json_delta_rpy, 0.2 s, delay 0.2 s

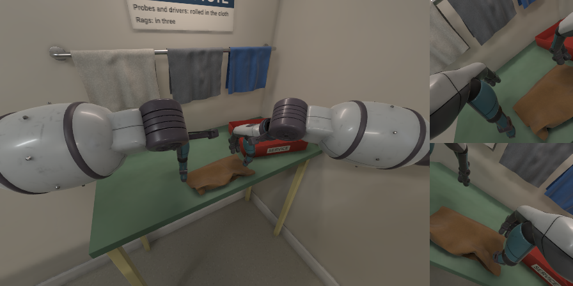R 700 -259 68, 15 3 -99, 97 17 15, 51, tips 22 22 153, 30 93 155, 6 93 154. L 704 -39 96, 15 -1 -99, -99 1 -15, 119, tips 21 14 152, 30 -130 154, 5 -130 154. Base. Head -17 33. Camera 266 -26 438, 80 -25 -54, -29 -96 0

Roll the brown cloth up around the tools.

{"right": {"position": {"x": -2.9, "y": 2.4, "z": -0.1}, "rotation": {"roll": -0.3, "pitch": 0.4, "yaw": -1.2}, "grip": 0.42, "index": {"index_x": 0.0, "index_y": 1.1, "index_z": 0.5}}}
